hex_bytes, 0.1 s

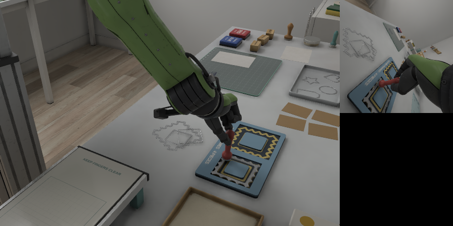R 135 466 631, 42 91 -2, 29 -11 95, 6, tips 16 31 124, 15 60 126, 6 45 62, -10 43 56. Camera 549, 0 54 84, 100 0 0

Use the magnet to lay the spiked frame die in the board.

7D280C7CD7FA8327F6FFF800800800800800800800800800800800800
